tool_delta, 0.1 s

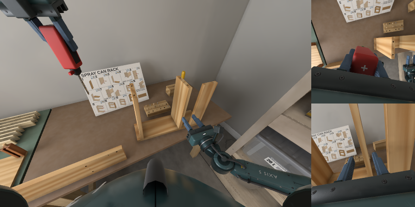R 163 396 327, -31 2 95, 95 0 31, 45. L -263 75 331, 0 97 26, 100 0 1, 42. Base. Head 0 42. Camera 569, 0 67 74, 100 0 0

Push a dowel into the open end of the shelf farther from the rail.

R500499500500500500500 L500499499500500500490 B497514501
